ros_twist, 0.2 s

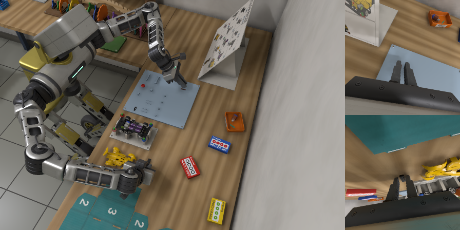R 546 -210 17, -5 66 -75, -100 -7 0, 18. L 521 227 49, 62 15 -77, 23 -97 0, 10. Base. Camera 784 -617 1034, -20 54 -82, 91 41 5

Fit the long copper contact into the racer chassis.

right_twist: {linear: {x: 0.000, y: 0.000, z: 0.000}, angular: {x: 0.00, y: 0.00, z: 0.00}}
right_gripper: {position: 0.018}
left_twist: {linear: {x: 0.000, y: 0.000, z: 0.000}, angular: {x: -0.04, y: 0.02, z: 0.02}}
left_gripper: {position: 0.010}
cmd_vel: {linear: {x: 0.000, y: 0.000}, angular: {z: 0.00}}
